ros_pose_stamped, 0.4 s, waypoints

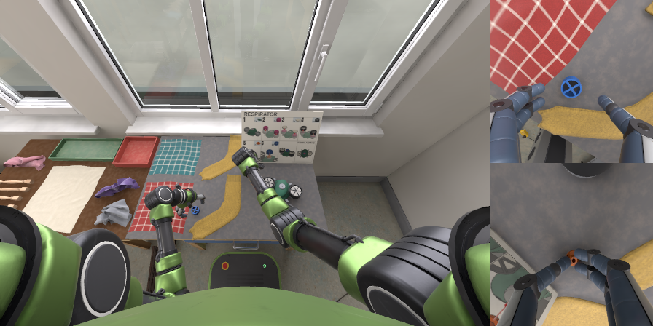R 598 -24 778, 0 0 -100, -86 51 0, 5, tips 0 -10 145, 12 13 146, -12 12 146. L 371 248 817, 0 0 -100, 57 -82 0, 79, tips 0 49 145, 12 -47 147, -12 -47 147. Base. Head 0 57. Camera 103 1 1633, 54 0 -84, 0 -100 0
right_pose: {position: {x: 0.5980, y: -0.0237, z: 0.7775}, orientation: {x: -0.495, y: 0.869, z: 0.002, w: 0.000}}
right_gripper: {position: 0.0047}
right_thumb: {thumb_x: 0.0000, thumb_y: -0.0096, thumb_z: 0.1446}
right_index: {index_x: 0.0115, index_y: 0.0128, index_z: 0.1459}
right_middle: {middle_x: -0.0115, middle_y: 0.0117, middle_z: 0.1465}
left_pose: {position: {x: 0.3714, y: 0.2480, z: 0.8175}, orientation: {x: -0.955, y: -0.297, z: 0.002, w: 0.000}}
left_gripper: {position: 0.0789}
left_thumb: {thumb_x: 0.0000, thumb_y: 0.0487, thumb_z: 0.1455}
left_index: {index_x: 0.0115, index_y: -0.0471, index_z: 0.1466}
left_middle: {middle_x: -0.0115, middle_y: -0.0473, middle_z: 0.1467}
base: {forward: 0.0000, left: 0.0000, turn_left: 0.000}
head: {pan: 0.002, tilt: 0.999}

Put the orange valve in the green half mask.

right_pose: {position: {x: 0.5979, y: -0.0242, z: 0.7802}, orientation: {x: -0.495, y: 0.869, z: 0.002, w: 0.000}}
right_gripper: {position: 0.0013}
right_thumb: {thumb_x: 0.0000, thumb_y: -0.0073, thumb_z: 0.1437}
right_index: {index_x: 0.0115, index_y: 0.0117, index_z: 0.1455}
right_middle: {middle_x: -0.0115, middle_y: 0.0094, middle_z: 0.1458}
left_pose: {position: {x: 0.3714, y: 0.2479, z: 0.8175}, orientation: {x: -0.955, y: -0.297, z: 0.002, w: 0.000}}
left_gripper: {position: 0.0793}
left_thumb: {thumb_x: 0.0000, thumb_y: 0.0481, thumb_z: 0.1455}
left_index: {index_x: 0.0115, index_y: -0.0482, index_z: 0.1465}
left_middle: {middle_x: -0.0115, middle_y: -0.0477, middle_z: 0.1467}
base: {forward: 0.0002, left: 0.0000, turn_left: 0.000}
